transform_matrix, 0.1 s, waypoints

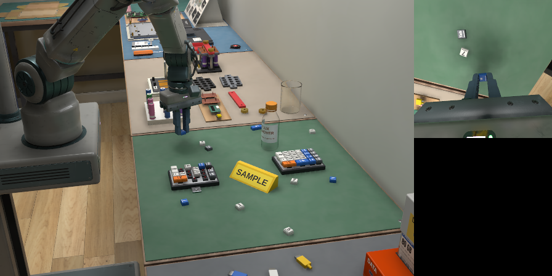R 404 58 40, -1 -1 -100, -92 -38 1, 16. Base. Camera 249 -1245 652, 15 88 -44, 98 -18 -2
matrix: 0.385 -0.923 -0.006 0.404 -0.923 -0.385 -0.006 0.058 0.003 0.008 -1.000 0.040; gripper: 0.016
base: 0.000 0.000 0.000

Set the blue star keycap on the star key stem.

matrix: 0.231 -0.973 -0.006 0.414 -0.973 -0.231 -0.004 -0.031 0.003 0.007 -1.000 0.053; gripper: 0.010
base: 0.001 0.000 0.000
